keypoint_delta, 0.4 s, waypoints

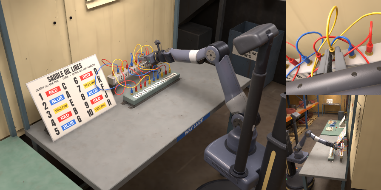R -11 930 1866, -75 36 56, 60 1 80, 10. Base. Camera 1937, 0 54 84, 100 0 0

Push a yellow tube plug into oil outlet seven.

R501508498508496512496495495 B500500500
